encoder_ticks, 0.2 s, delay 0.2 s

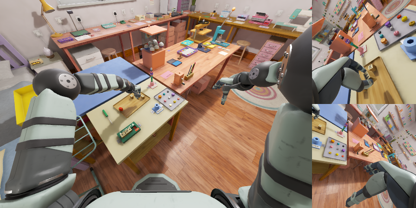R joints 160 -16 -42 118 -44 -12 -3, 478 -295 270, 0 0 -100, 100 0 0, 81, tips 13 -10 103, 18 89 104, 3 90 105, -11 90 102. L joints 118 11 25 78 12 -7 -31, 651 126 82, 2 0 -100, -94 35 -1, 9, tips 13 -24 104, 13 -55 105, 6 -37 54, -9 -34 49. Torso joints 688. Camera 131 -1 617, 64 0 -77, 0 -100 0
3863,1862,1566,3394,1547,1914,2008,81,13,-10,103,18,89,104,3,90,105,-11,90,102,3395,2170,2329,2932,2180,1972,1693,9,13,-24,104,13,-55,105,6,-37,54,-9,-34,49,688

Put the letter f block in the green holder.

3863,1862,1566,3394,1548,1914,2009,81,13,-10,103,18,89,104,3,90,105,-11,90,102,3432,2221,2285,3010,2052,1927,1509,0,14,-34,101,15,-44,102,6,-38,53,-9,-35,48,688
